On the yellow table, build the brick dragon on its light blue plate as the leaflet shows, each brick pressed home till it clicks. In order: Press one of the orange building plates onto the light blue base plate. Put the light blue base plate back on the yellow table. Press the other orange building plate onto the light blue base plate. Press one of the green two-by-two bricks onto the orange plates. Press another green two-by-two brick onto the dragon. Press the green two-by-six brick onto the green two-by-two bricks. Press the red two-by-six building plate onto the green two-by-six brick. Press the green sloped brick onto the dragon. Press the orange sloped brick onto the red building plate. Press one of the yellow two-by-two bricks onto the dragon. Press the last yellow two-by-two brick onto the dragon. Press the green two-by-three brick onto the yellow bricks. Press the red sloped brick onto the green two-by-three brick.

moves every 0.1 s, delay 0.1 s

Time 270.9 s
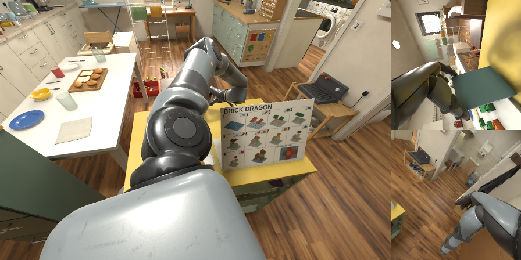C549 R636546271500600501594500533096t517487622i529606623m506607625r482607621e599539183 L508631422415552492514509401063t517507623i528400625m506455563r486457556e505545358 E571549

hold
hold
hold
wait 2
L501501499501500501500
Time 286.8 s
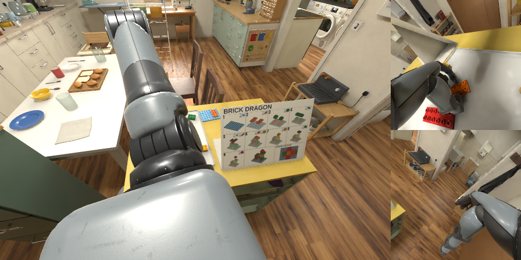C549 R636546271500600501594500533096t517487622i529606623m506607625r482607621e599539183 L488659364500600500404500526014t517475609i526434610m506456575r487459567e461527350 E571549

Lt501491496i499511495
Lm500500497r500500497
Lt501489496i499512495m500500497r500500497
Lm500500497r500500497
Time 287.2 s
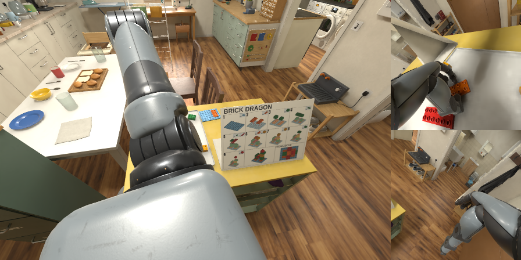C549 R636546271500600501594500533096t517487622i529606623m506607625r482607621e599539183 L488660364500600500404500526014t517476608i526434609m506456572r487459564e461527350 E571549

Lm500500497r500500497
hold
Li499512494m500500497r500500497
L500495500
L500488500
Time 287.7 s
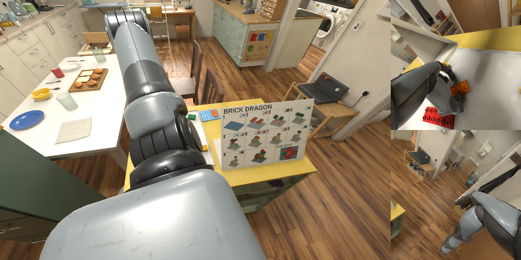C549 R636546271500600501594500533096t517487622i529606623m506607625r482607621e599539183 L488659364500600500403500526014t517476608i526434610m506456568r487459560e461527350 E571549

L502482505500499500500m500500497r500499498
L506479514500497500500
L512482527500493500500
L517489539500489500500m500499499r500499499
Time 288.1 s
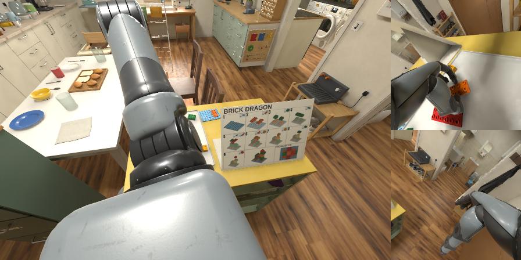C549 R636546271500600501594500533096t517487622i529606623m506607625r482607621e599539184 L489653367500600500403500524014t517476608i526434610m506456564r487459557e460522348 E571549

L520495546500486500500
L521497548501485500500
L522498549501485500500
L522499547501486500500
